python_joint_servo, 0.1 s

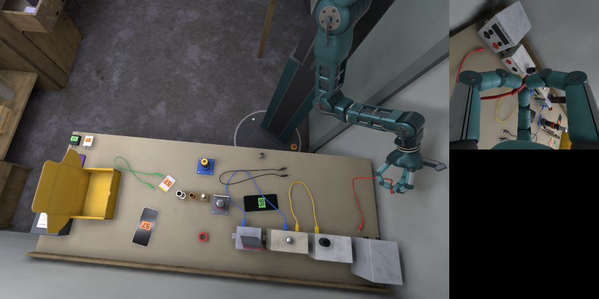R joints -83 17 112 -4 -83 96, 252 488 295, 74 38 -55, 64 -63 44, 9, tips 0 -13 136, 10 6 136, -12 7 136. Torso joints 820. Base. Camera 688 71 1072, -24 -17 -95, -61 80 1
arm.servo_j([-1.445, 0.295, 1.947, -0.070, -1.454, 1.676])
arm.gripper.move(0.009)
arm.move_thumb(0.000, -0.013, 0.136)
arm.move_index(0.010, 0.006, 0.136)
arm.move_middle(-0.012, 0.007, 0.136)
torso.move(0.820)
base.move(0.000, 0.000, 0.000)

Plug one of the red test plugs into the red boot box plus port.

arm.servo_j([-1.418, 0.303, 1.928, -0.012, -1.440, 1.628])
arm.gripper.move(0.000)
arm.move_thumb(0.000, -0.008, 0.133)
arm.move_index(0.010, 0.005, 0.136)
arm.move_middle(-0.006, 0.001, 0.131)
